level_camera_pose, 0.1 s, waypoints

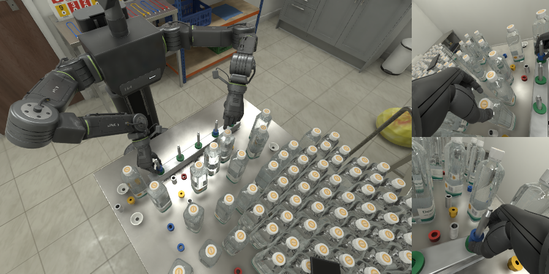R -170 741 359, 41 91 -3, -9 0 -100, 11, tips 15 23 104, 14 54 105, 6 38 53, -9 35 47, -18 35 42. L 84 574 467, -14 99 1, 4 0 100, 21, tips 13 -16 105, 13 -63 106, 5 -36 62, -8 -34 55, -18 -33 50. Base. Camera 823, 2 82 57, 100 -3 0
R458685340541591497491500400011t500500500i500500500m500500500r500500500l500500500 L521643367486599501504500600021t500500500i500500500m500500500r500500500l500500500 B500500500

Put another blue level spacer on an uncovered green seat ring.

R458686340541591497491500400000t502514496i502486496r501499501 L521644367486599501504500600020t501500500r500500499 B500501500
